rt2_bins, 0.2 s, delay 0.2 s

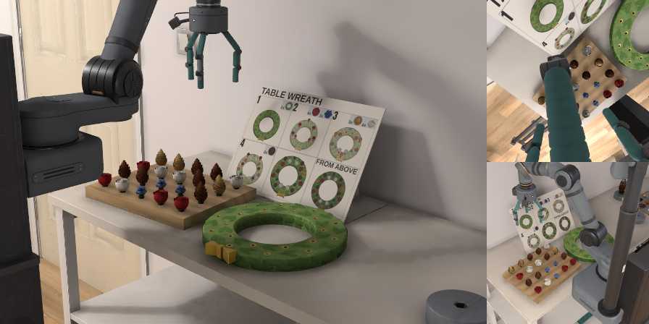R 587 73 295, 0 0 -100, 0 -100 0, 128. Camera -645 -1271 649, 68 67 -30, 70 -71 1

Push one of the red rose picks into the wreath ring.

0 117 122 120 128 128 128 81
